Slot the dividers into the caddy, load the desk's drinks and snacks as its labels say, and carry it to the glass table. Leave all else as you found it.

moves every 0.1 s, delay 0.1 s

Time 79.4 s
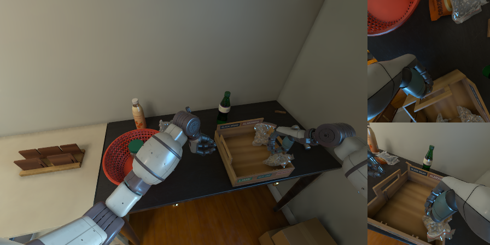C544 R604663371475597496483500599000t522550650i530565652m506574652e650607236 L537668379586548520547412510000t520450652i530437653m506434653e435652286 E512544

R499502500500500500500i500506502m500503502 Li500499501m500502501
Rt500500501i500501500m500500501 Lt502494499i500504499m500501500
Rt500497501i500503501m500501500 Lt502488496i499509497m500503498
R500499500t501504500i500499500m500498500 Lt501495499i500504499m500501500
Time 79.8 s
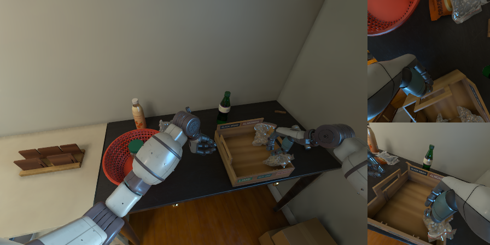C544 R604663371475597495483500599006t521546652i530570653m506575654e650607236 L537668379586548520547412510000t520449653i530436655m506435654e435652286 E512544

Rt500497501i500503501 Lt501497499i500502499
R500500500 L500500500m500499500
hold
hold
hold
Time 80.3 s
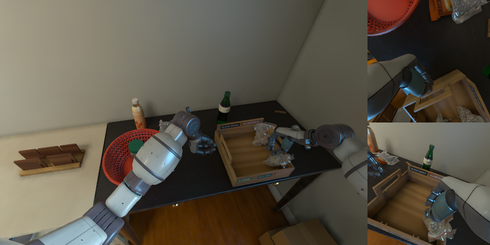C544 R604663371475597496483500599009t521543653i530573654m506573654e650607235 L537668379586548520547412510000t520449653i530435655m506435654e435652286 E512544

Lm500501500
Rt500498500i500502500m500501500
R502492502497505501500t500495500i500505500m500504500 L501499500t501501500i500499500m500497501
R505481505493511502500t500492500i500508500m500508500 L502497499500501499500t501511500i500488501m500488501
R508476508491514503500t500490500i500510500m500510500 L503496498t501520500i500481500m500485500
R509480508489515504500t500491500i500509500m500509500 L503496498500501499500t501519500i500481500m500484500
